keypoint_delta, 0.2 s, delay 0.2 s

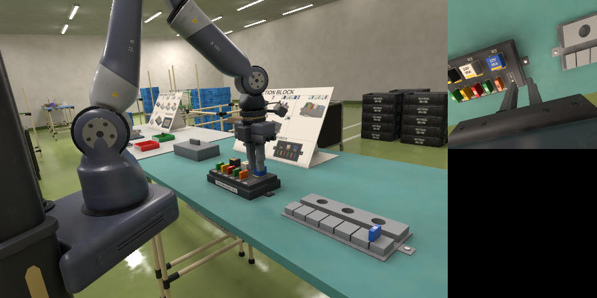R 68 231 676, 0 100 0, 59 0 -81, 21. Base. Camera 1173, -2 25 97, 100 9 0

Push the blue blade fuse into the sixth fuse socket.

R558501418500500498500500498
